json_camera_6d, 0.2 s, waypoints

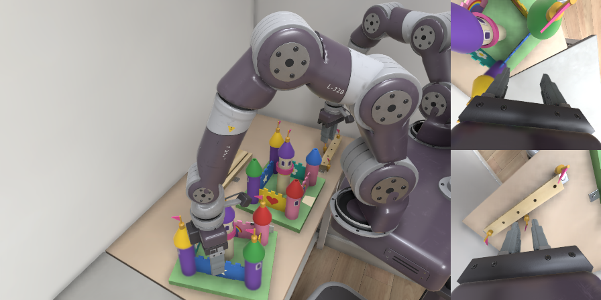R 403 -49 1239, 3 80 60, -83 35 -44, 26. L -29 240 711, 4 81 59, 34 54 -77, 64. Base. Camera 784, -3 -81 -59
{"right": {"position": [0.403, -0.049, 1.239], "rotation": [0.560, 0.482, -0.674, -0.828, 0.353, -0.436], "gripper": 0.026}, "left": {"position": [-0.029, 0.240, 0.711], "rotation": [0.941, -0.231, 0.247, 0.336, 0.543, -0.770], "gripper": 0.064}, "base": [0.000, 0.000, 0.000]}

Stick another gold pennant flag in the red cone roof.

{"right": {"position": [0.400, -0.040, 1.252], "rotation": [0.553, 0.484, -0.678, -0.833, 0.350, -0.429], "gripper": 0.026}, "left": {"position": [-0.029, 0.240, 0.712], "rotation": [0.941, -0.231, 0.247, 0.336, 0.543, -0.770], "gripper": 0.064}, "base": [0.000, 0.000, 0.000]}
